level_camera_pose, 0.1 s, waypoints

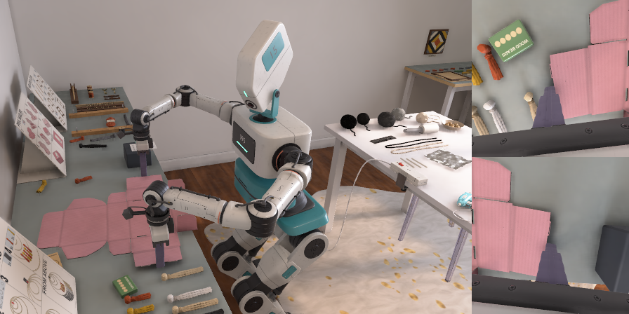R -362 881 1526, 1 100 -3, -27 3 96, 0. L -200 881 971, -1 100 2, -28 -2 96, 0. Base. Camera 907, 2 46 89, 100 -4 0
R409720631501600497473503596000 L450720493499600502472498596000 B500500500

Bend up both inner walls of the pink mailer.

R410714628501600496472504596000 L449714496499600504472496596000
